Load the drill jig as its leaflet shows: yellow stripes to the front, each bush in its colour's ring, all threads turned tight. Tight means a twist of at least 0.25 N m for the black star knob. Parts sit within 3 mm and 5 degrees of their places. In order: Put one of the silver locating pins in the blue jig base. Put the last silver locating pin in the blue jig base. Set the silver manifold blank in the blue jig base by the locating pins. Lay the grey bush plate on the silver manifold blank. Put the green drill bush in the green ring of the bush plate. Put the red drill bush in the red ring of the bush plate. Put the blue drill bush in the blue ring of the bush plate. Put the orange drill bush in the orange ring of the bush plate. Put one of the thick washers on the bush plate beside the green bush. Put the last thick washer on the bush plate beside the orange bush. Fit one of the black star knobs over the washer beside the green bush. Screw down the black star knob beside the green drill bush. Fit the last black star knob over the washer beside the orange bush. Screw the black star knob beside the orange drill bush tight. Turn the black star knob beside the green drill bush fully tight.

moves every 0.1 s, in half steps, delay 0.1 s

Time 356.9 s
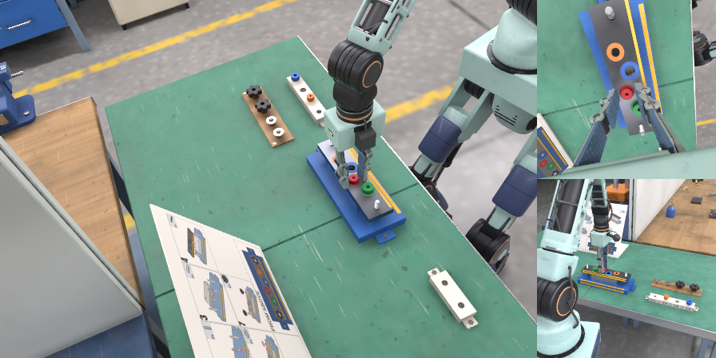C551 R520688398500600500592500539030e572565444

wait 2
R501498498
R500486500
R499466504
R492454525
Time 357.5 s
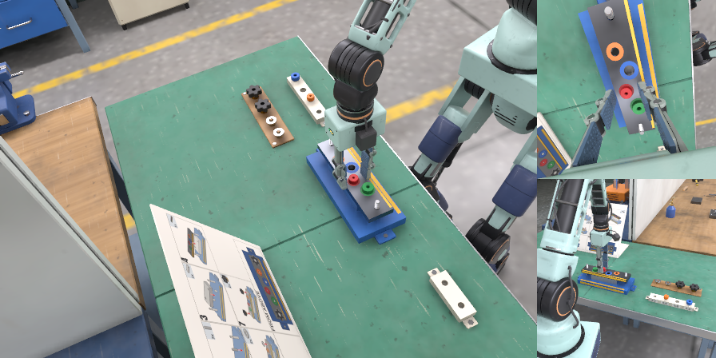C551 R520687398500600500592500539042e573565444

R485456556
R477470583
R473488596
R472502598
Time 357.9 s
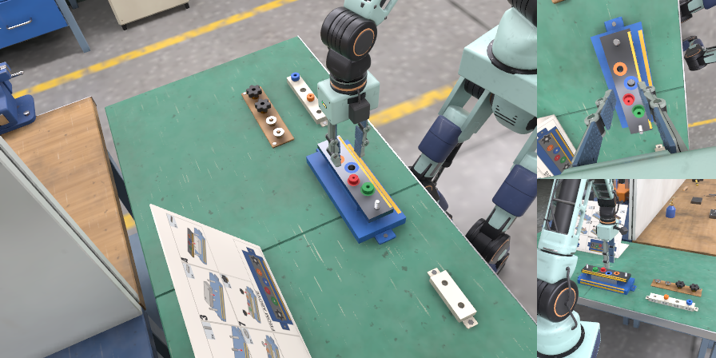C551 R517678409500600500592500539042e577560451

R472506598
R472506600
R472506598
R472508598
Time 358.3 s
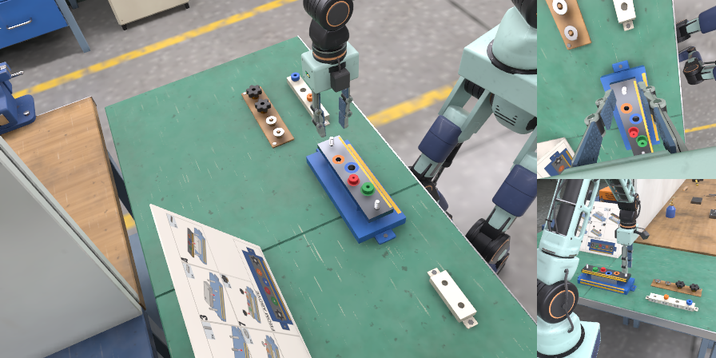C551 R511679431500600499592500539042e578559459

R472508600
R470506599
R472506598
R472506598
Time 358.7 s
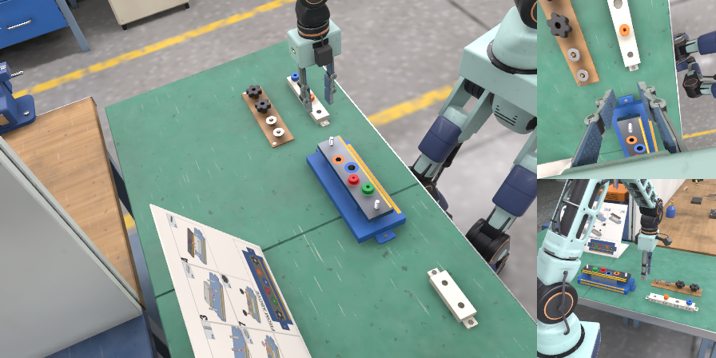C551 R505680452500600499592500539042e575561467

R472506598
R473506596
R472506600
R472510598
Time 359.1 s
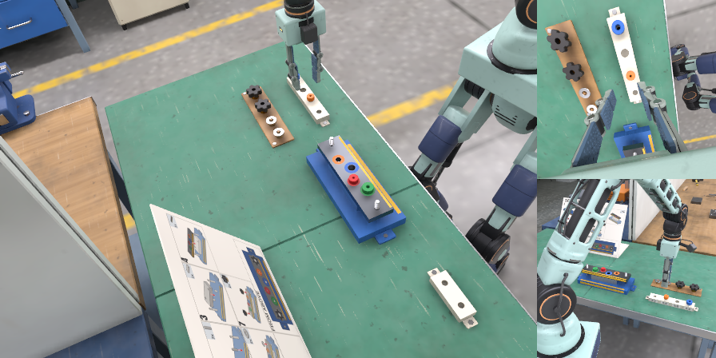C551 R499682474500600499592500539042e572564475

R475518597
R479526577
R484534552
R492528525
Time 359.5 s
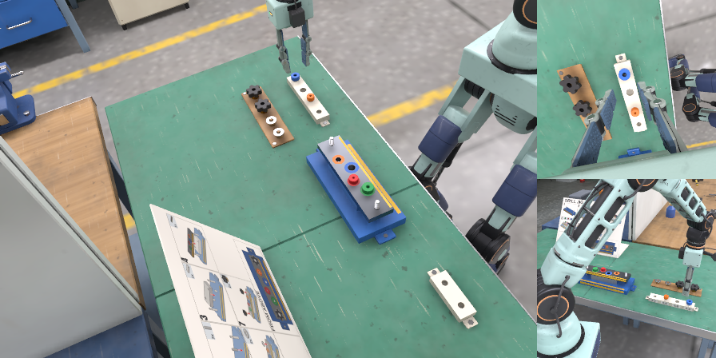C551 R493685494501600499592500539042e567569484

R498514508
hold
hold
hold
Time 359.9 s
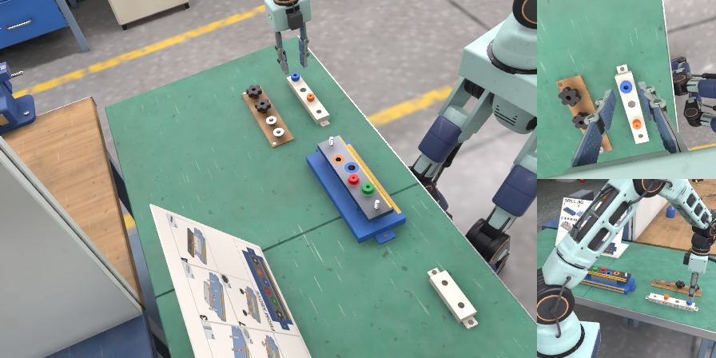C551 R492689497500600499592500539042e565572485

R501516498
R501532498
R500538500
R500532500
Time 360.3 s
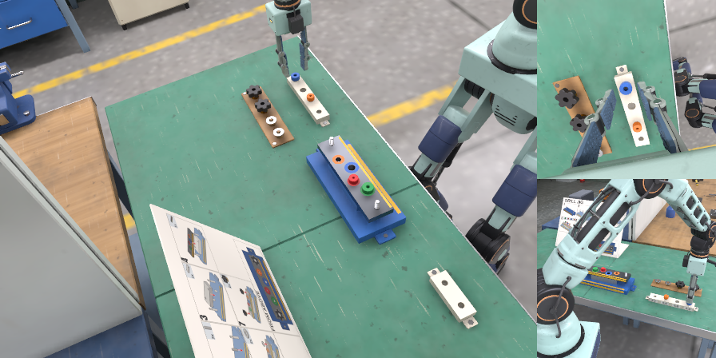C551 R492693497500600500592500539042e563573486

R501520498
hold
hold
hold
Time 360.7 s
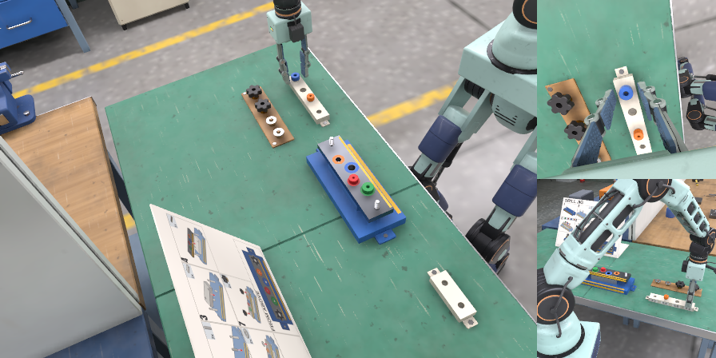C551 R492697497500600500592500539042e561575486

R499500502500500500460
R500500500500500500460
R500500500500500500460
R500498500500500500467
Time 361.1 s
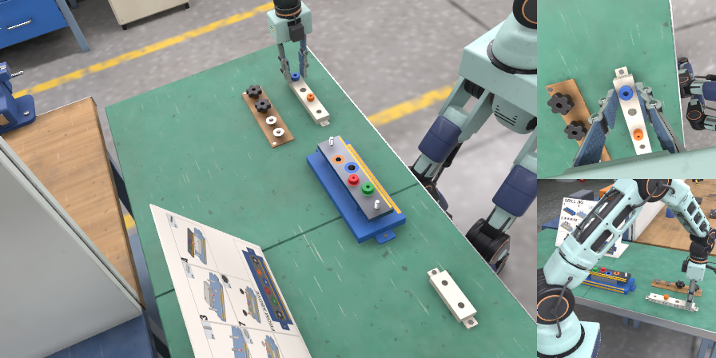C551 R492697497500600500592500539027e561575486

hold
hold
R501488498
R501466498
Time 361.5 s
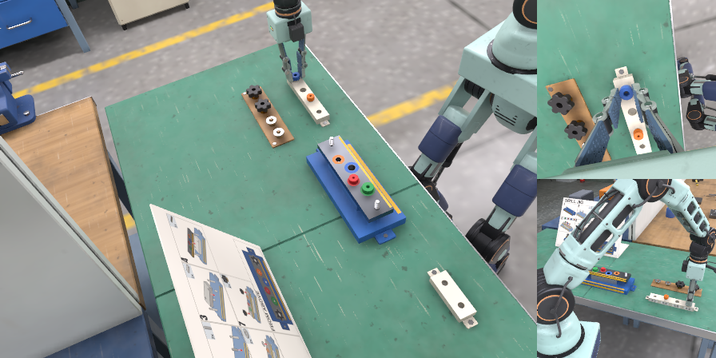C551 R492697497500600500592500539023e562575486

R507452477
R517452445
R525460418
R529470404
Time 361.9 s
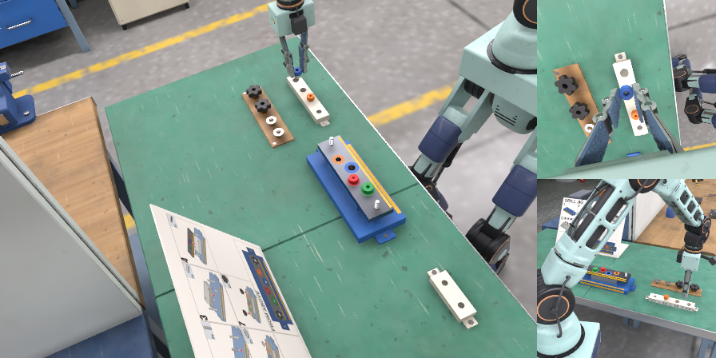C551 R495687489500600500592501539023e566569483

R532478403
R530480402
R530478401
R530480401
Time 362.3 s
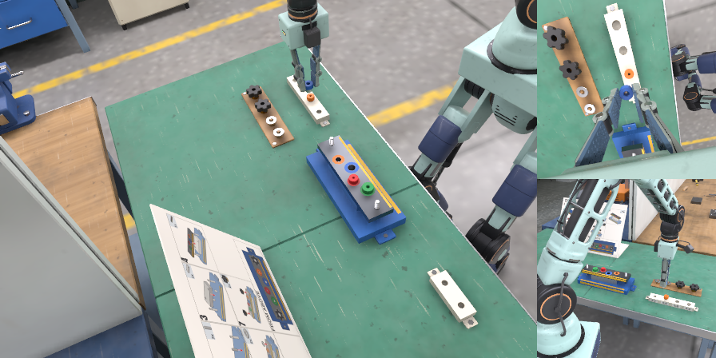C551 R502682467500600500592500539023e573563473

R530480401
R530480401
R532480401
R530478401
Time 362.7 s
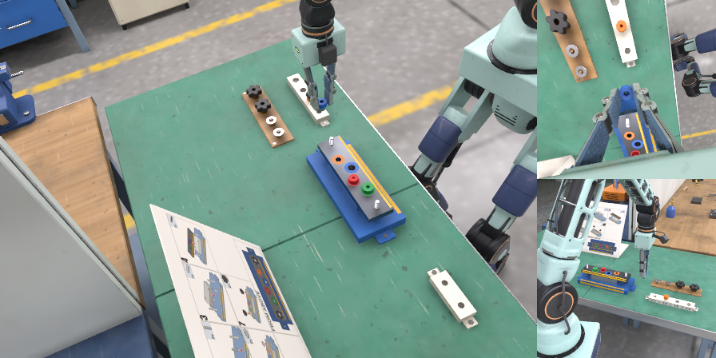C551 R507678448500600500592500539023e578559464

R530478401
R530480401
R531482399
R530488401
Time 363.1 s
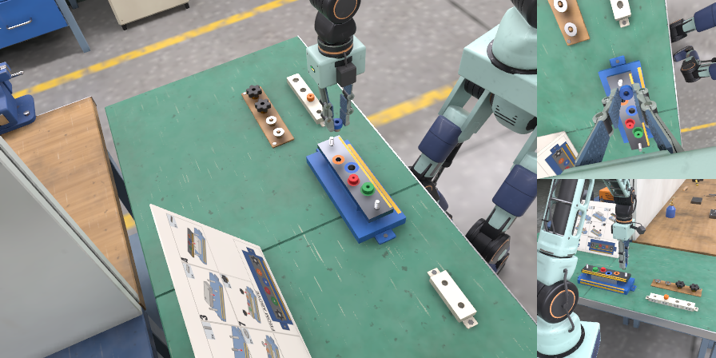C551 R515673423500600500592500539023e582557457

R526502416
R517520445
R509522471
R503512490
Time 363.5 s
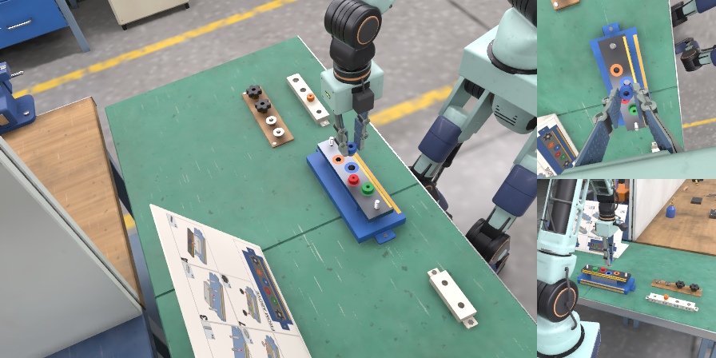C551 R520674408500600501592500539023e581559451

R501502498
hold
hold
R499520502
R501538504
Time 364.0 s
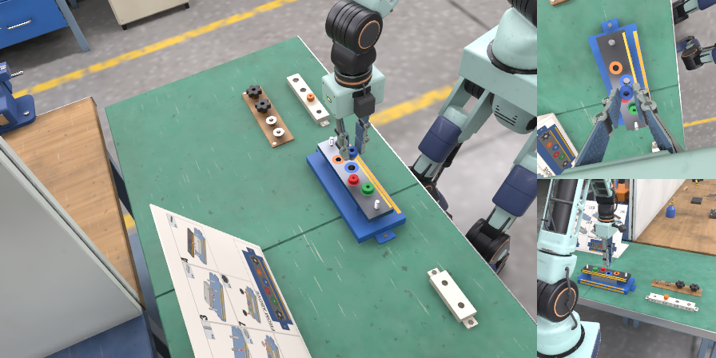C551 R520676406500600500592500539023e580559450

R501540504
R499530502
R500522500
R500518500
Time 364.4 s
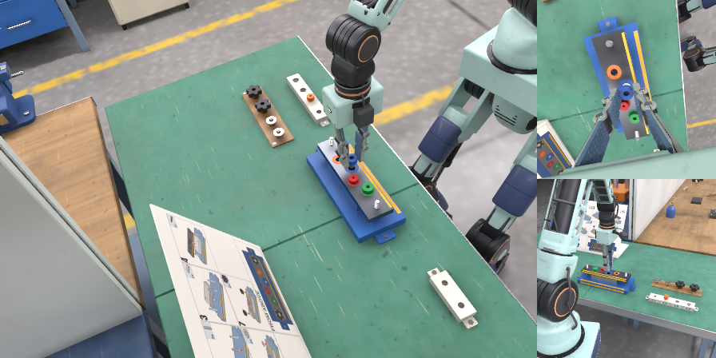C551 R520683407500600500592500539023e576561449

R500518500
R500520500
R500514500
hold
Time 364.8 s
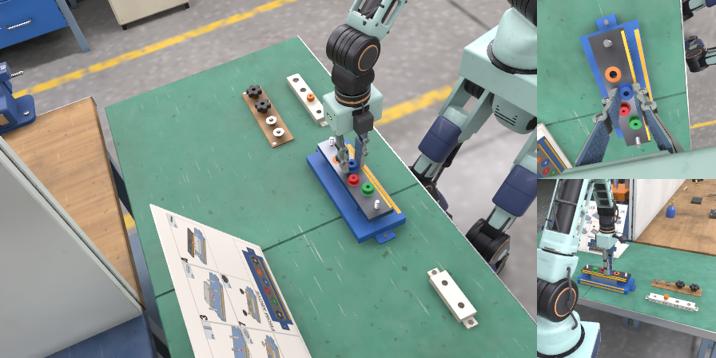C551 R520688407500600500592500539023e574563448

hold
R500502500500500500515
hold
hold
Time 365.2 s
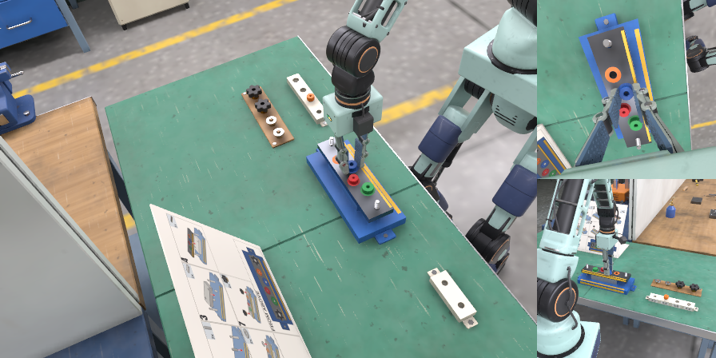C551 R520688407500600500592500539024e574563448

hold
hold
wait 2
R500498500
R499486502
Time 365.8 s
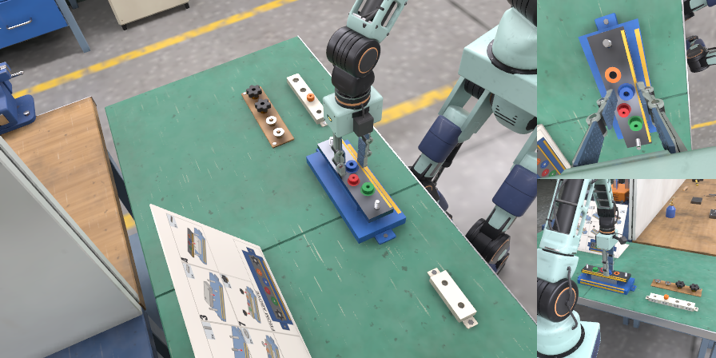C551 R520688407500600500592500539038e574563448

R499464504
R494454525
R484458558
R476474585
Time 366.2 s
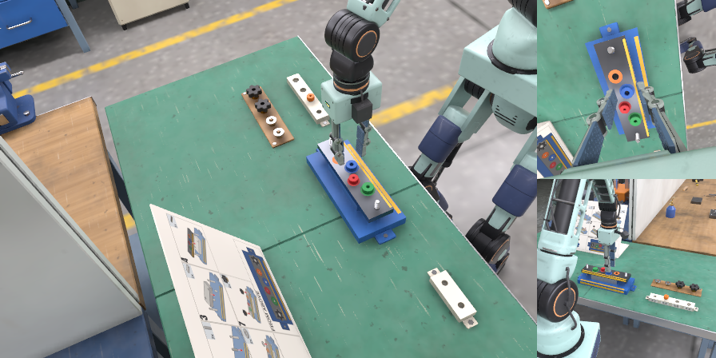C551 R519681411500600500592500539038e577560451

R473492596
R472504598
R472510600
R471510602
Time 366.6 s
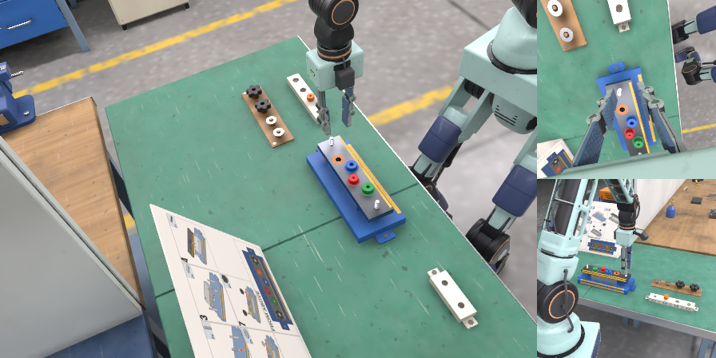C551 R513679432500600499592500539038e579558458

R472510600
R472508600
R471508602
R473512601
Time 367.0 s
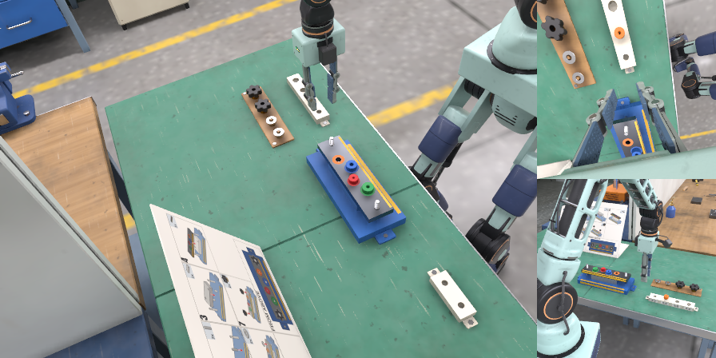C551 R508681451500600499592500539038e577560466

R475520595
R477528581
R484536552
R492530525
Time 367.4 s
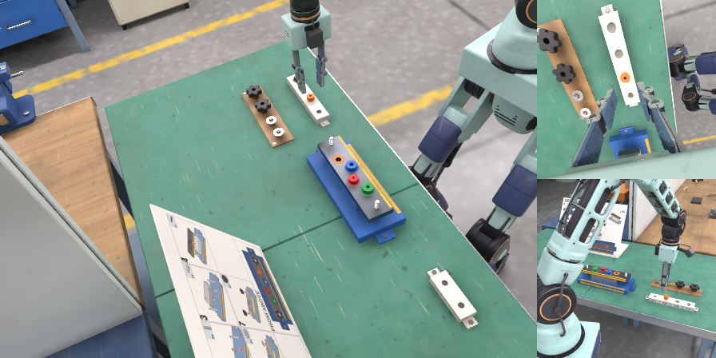C551 R502686473500600499592500539038e572563474

R498514508
hold
hold
R500500500
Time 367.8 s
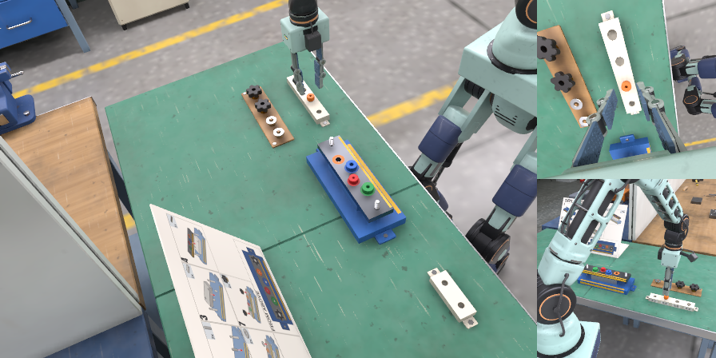C551 R501689475500600500592500539038e570565475

R500504500
R500518500
R500532500
R500536500
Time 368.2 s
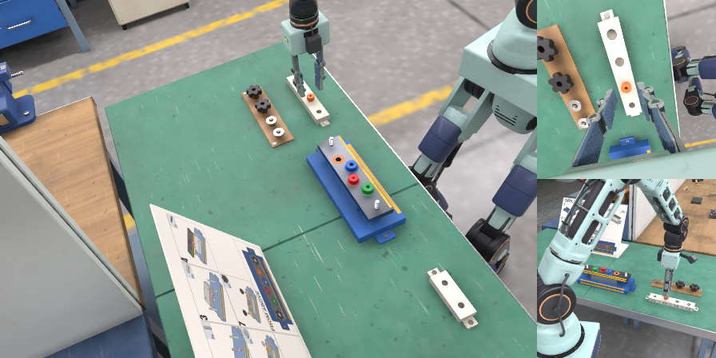C551 R501692475500600500592500539038e569566475

R502534501
R500518500
hold
hold
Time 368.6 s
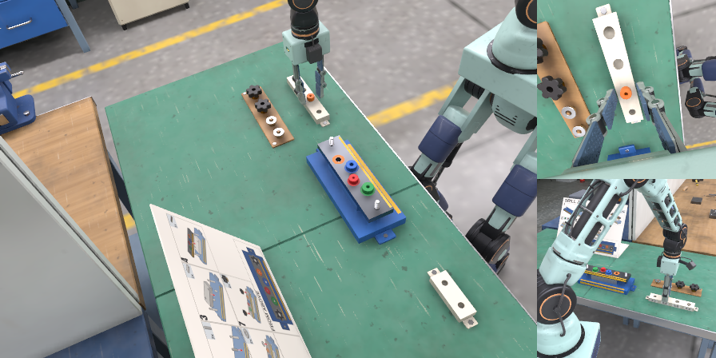C551 R501697475500600500592500539038e566568476

R499500502502500501462
hold
R500500500500500500500
hold
hold
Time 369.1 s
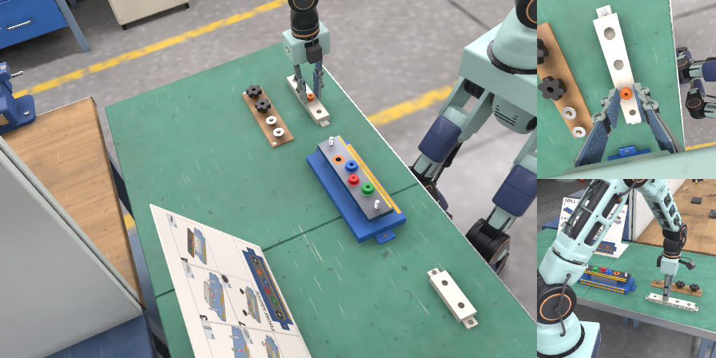C551 R501697475500600500592500539020e566568476

hold
R500496500
R500480500
R499460496
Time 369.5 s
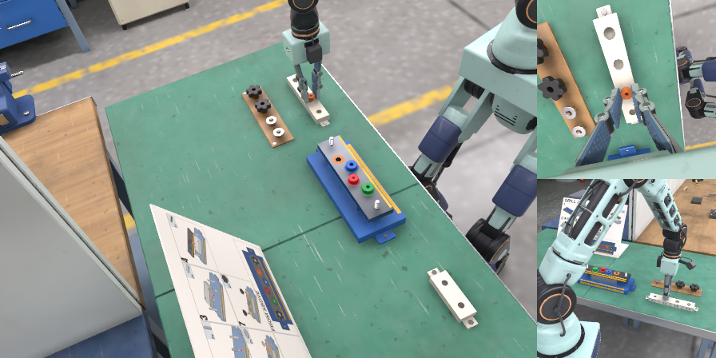C551 R501697475500600500592500539019e566568476

R505442476
R510434455
R515444431
R517460417
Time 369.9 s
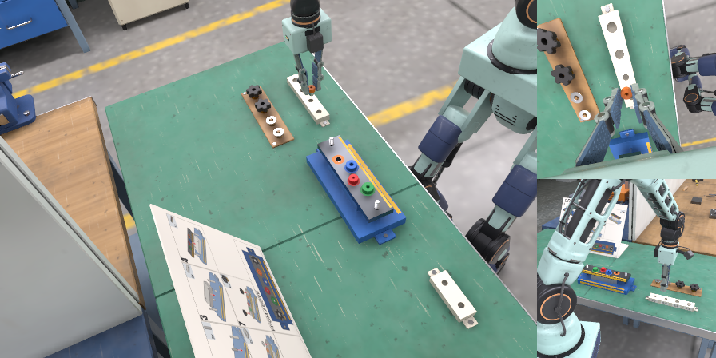C551 R502686470499600500592500539019e573563473

R518472407
R519480403
R519484403
R519484403
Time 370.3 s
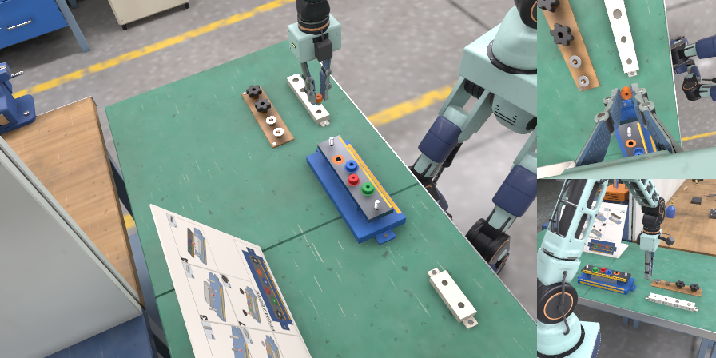C551 R506679450500600501592500539019e577559465

R518484405
R518484405
R518486405
R518490407
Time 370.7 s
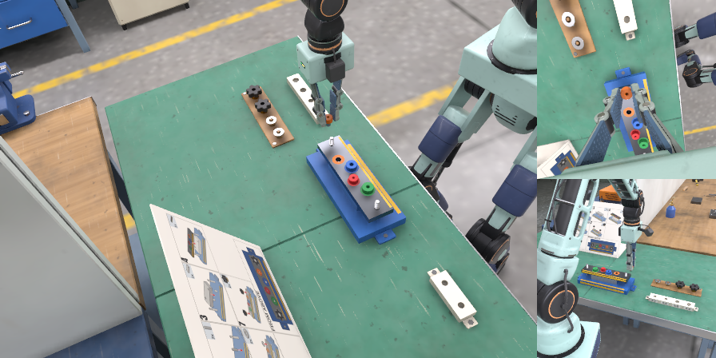C551 R510675429500600501592500539019e579559458

R515502429
R510512455
R504510480
hold
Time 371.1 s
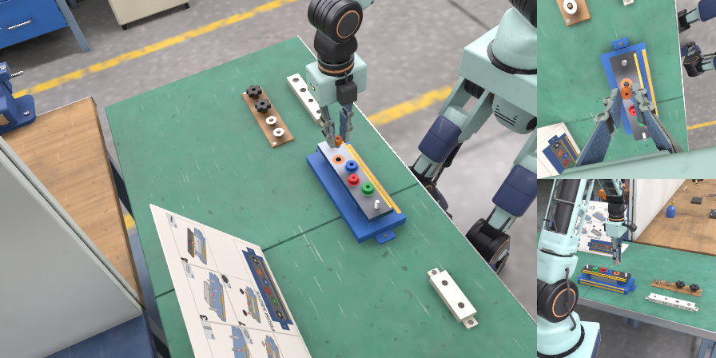C551 R513675414500600501592500539019e578560452

R500500500
hold
R500504500
R499518504e490506505
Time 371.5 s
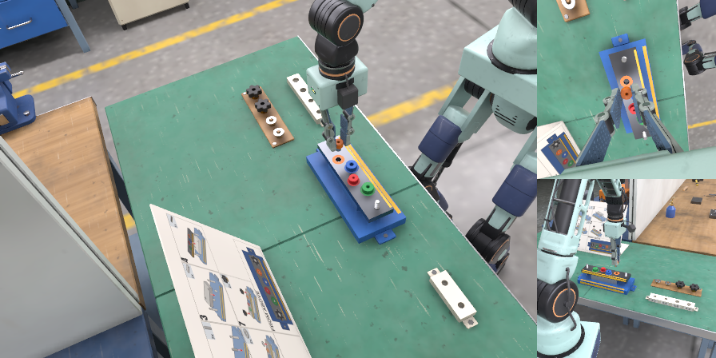C551 R514676413500600500592500539019e577560452

R498536506
R499538504
R502532501
R502522501
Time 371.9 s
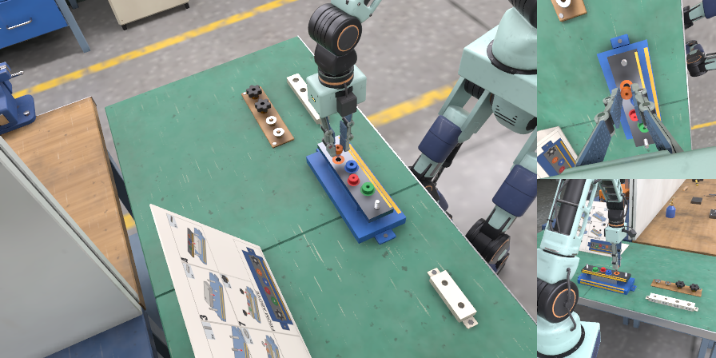C551 R513682414500600500592500539019e574562452

R499518502
R500518500
R500520500
R500512500
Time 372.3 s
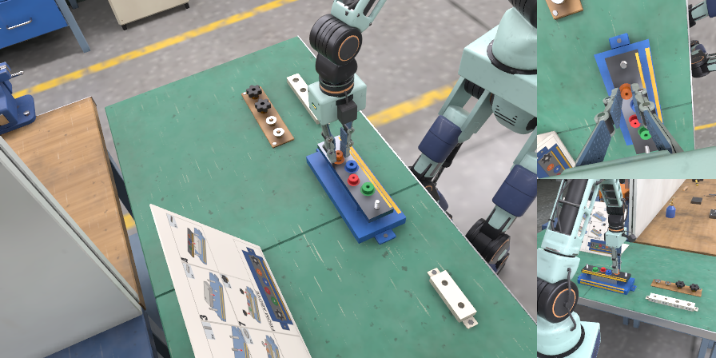C551 R514687414500600500592500539019e572564452

R500504500
hold
hold
R500502500500500500527
hold
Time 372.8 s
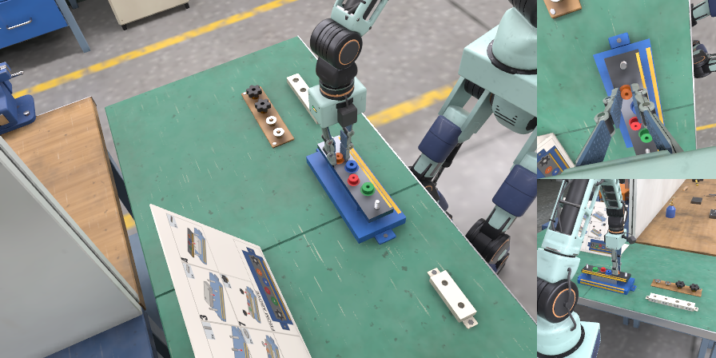C551 R513688414500600500592500539019e571564451

hold
hold
hold
hold
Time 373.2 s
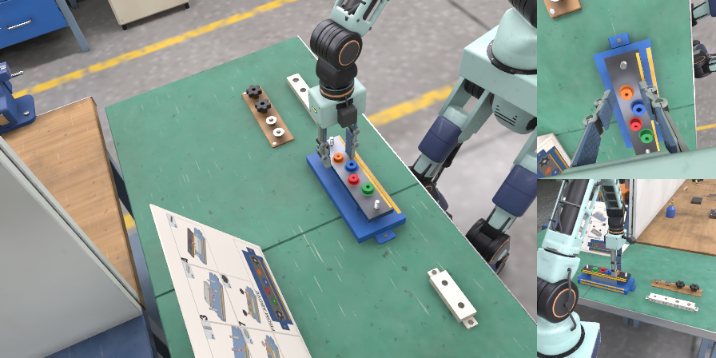C551 R513688414500600500592500539046e571564451

hold
R500498500
R498486501
R494462505
R479452521
R454458549
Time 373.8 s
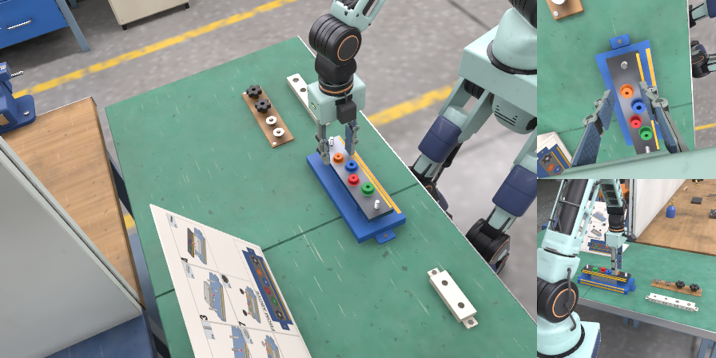C551 R513684414500600500592500539046e573563452

R433478569
R426496578
R427510576
R424516579
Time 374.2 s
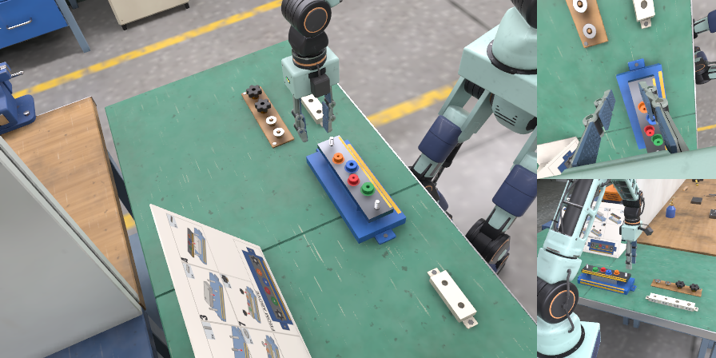C551 R500679428500600500592500539046e570565458

R427526576
R432540571
R446550555
R467554532
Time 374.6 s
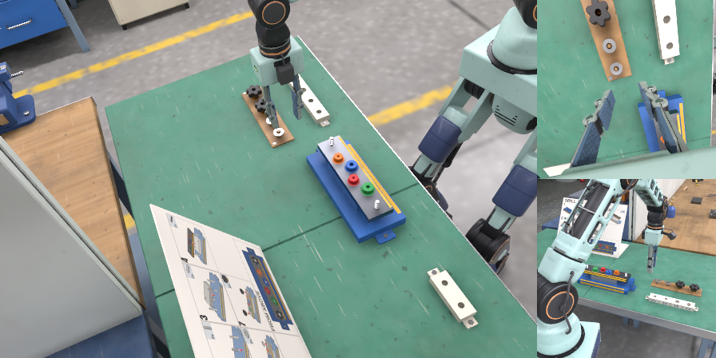C551 R484684444501600500592499539046e559573464

R485540514
R496518505
R500502500
hold
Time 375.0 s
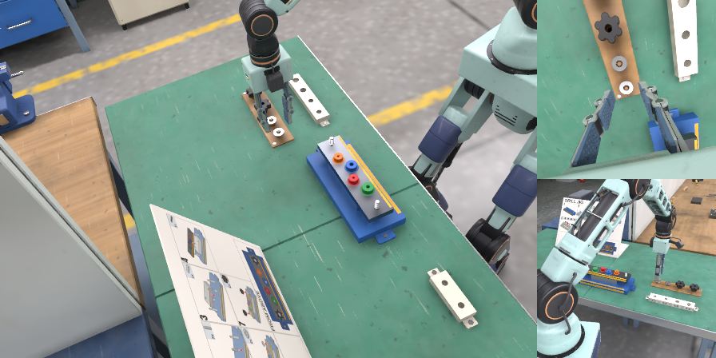C551 R480693449501600500592499539046e553579466

hold
R500514500
R500528500
R500532500
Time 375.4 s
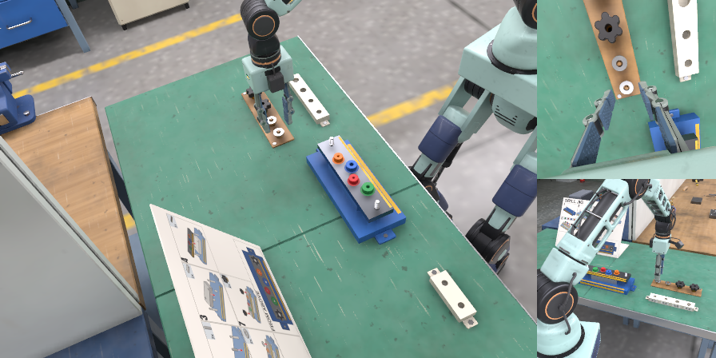C551 R480694449500600500592500539046e553579466

R500528500
R500516500
hold
hold
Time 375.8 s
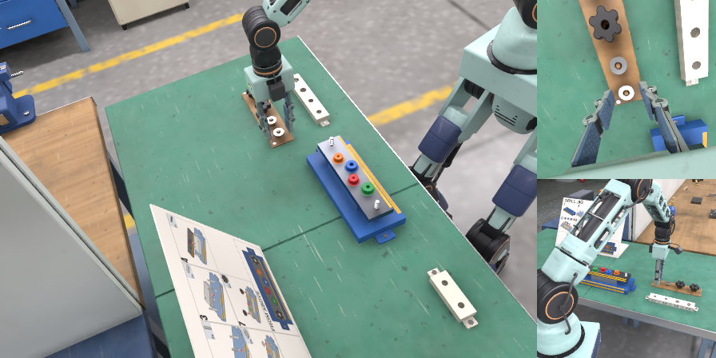C551 R480699449500600500592500539046e551582465

R500500500500500500460
R500500500500500500460
R500500500500500500460
R500500500500500500461
hold
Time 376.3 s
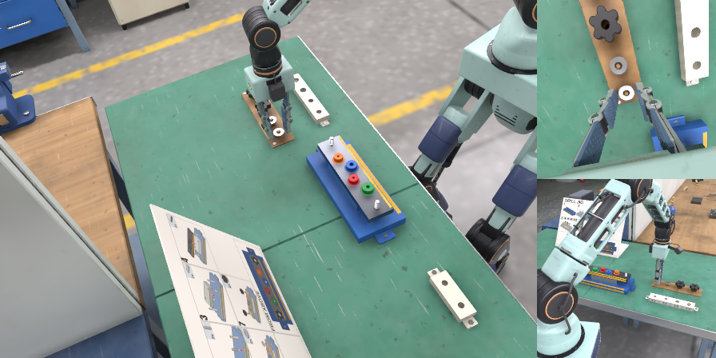C551 R480699449500600500592500539027e551582465

hold
R501496498
R503474497
R508450488
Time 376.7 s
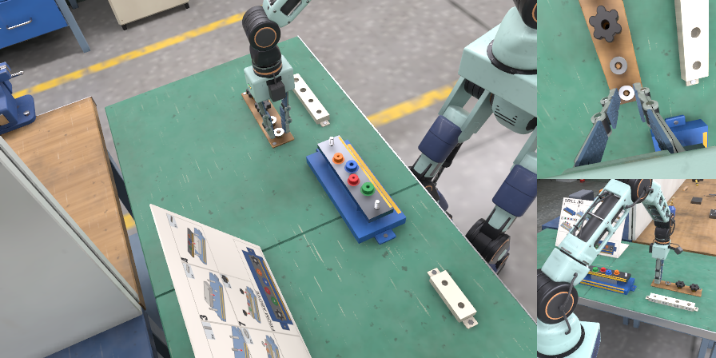C551 R480699449500600500592500539027e551581465

R525438466
R541440439
R555452423
R559468416
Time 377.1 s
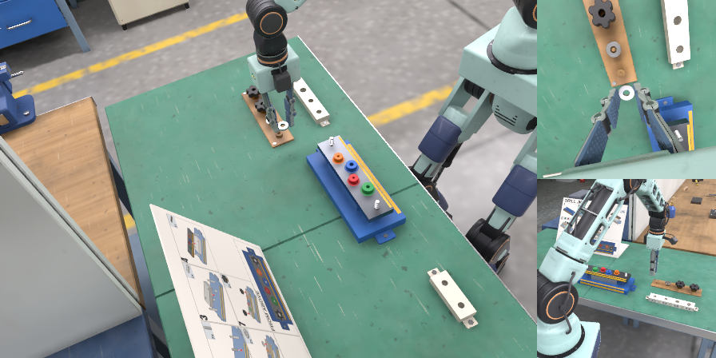C551 R485687441499600500592501539027e558574463

R562480414
R562484412
R562484412
R562484412
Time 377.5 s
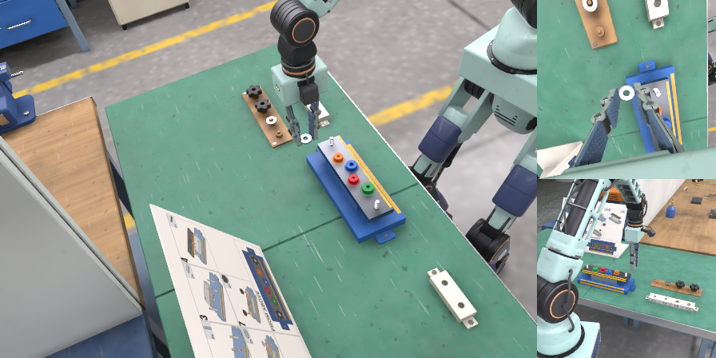C551 R498682423499600500592500539027e567567455

R562484412
R563484410
R562484412
R562486412
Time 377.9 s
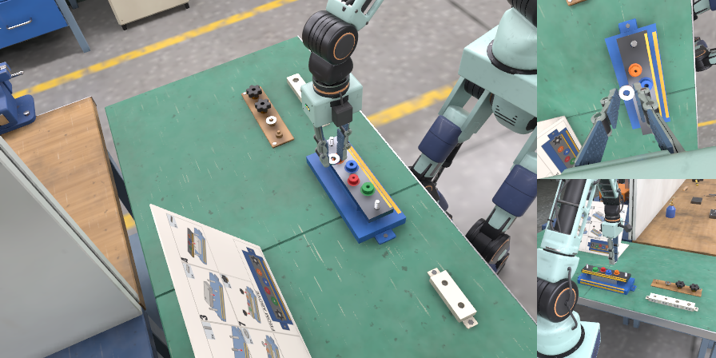C551 R512678403500600501592500539027e573564447

R562486412
R559488416
R547500435
R532512456
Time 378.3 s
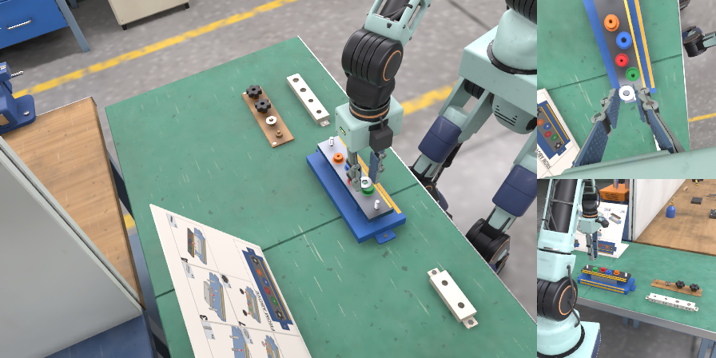C551 R525675384499600501592500539027e578563440

R515512477
R504504493
hold
hold
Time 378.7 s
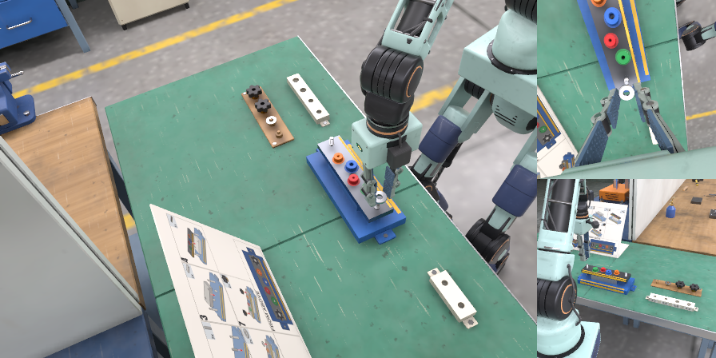C551 R530677378500600501592500539027e578564437

R497516510
R497530518
R498530514
R501524504
